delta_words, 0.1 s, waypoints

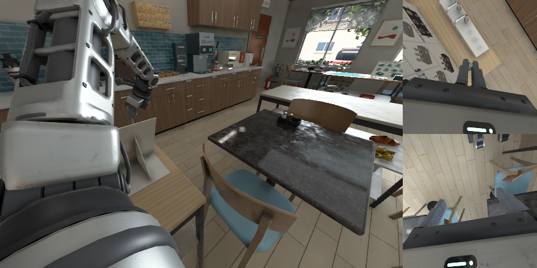R 373 35 -97, 0 100 0, -67 0 74, 110. L -317 258 554, -57 82 5, 9 -1 100, 9. Base. Head 48 32. Camera 479, 0 54 84, 100 0 0

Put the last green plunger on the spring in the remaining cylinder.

R left 2 up 1 near 1 tipaway 0 L left 2 up 1 near 1 tipaway 0 close 9 B459500499 E499500
